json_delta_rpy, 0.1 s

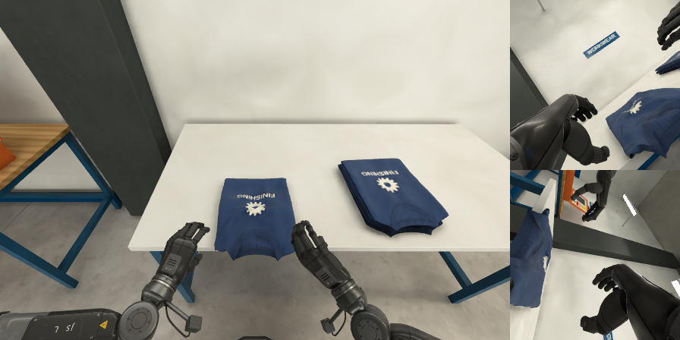R 370 -149 153, 98 -6 -17, 14 87 47, 63, tips 15 8 124, 21 85 126, 4 85 125, -12 86 121, -28 88 109. L 363 150 121, 69 -21 -69, -67 20 -72, 63, tips 15 -8 124, 21 -85 126, 4 -86 125, -13 -86 121, -28 -88 110. Base. Head 0 43. Camera 72 0 678, 73 0 -68, 0 -100 0

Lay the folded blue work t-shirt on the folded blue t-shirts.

{"right": {"position": {"x": -2.4, "y": 1.4, "z": -3.7}, "rotation": {"roll": 5.9, "pitch": 3.6, "yaw": -0.1}}}
